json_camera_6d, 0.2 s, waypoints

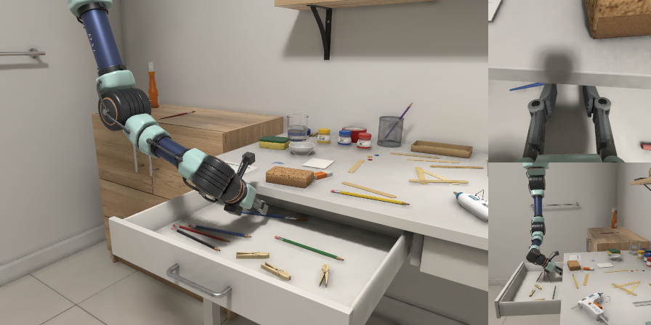R 29 117 1011, 41 37 83, 86 14 -49, 34. Base. Camera 435, -1 -96 -28
{"arm": {"position": [0.029, 0.117, 1.011], "rotation": [0.297, -0.918, 0.264, 0.863, 0.140, -0.486], "gripper": 0.034}, "base": [0.000, 0.000, 0.000]}

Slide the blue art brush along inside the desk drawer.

{"arm": {"position": [0.034, 0.117, 1.019], "rotation": [0.288, -0.923, 0.257, 0.863, 0.133, -0.488], "gripper": 0.034}, "base": [0.000, 0.000, -0.001]}
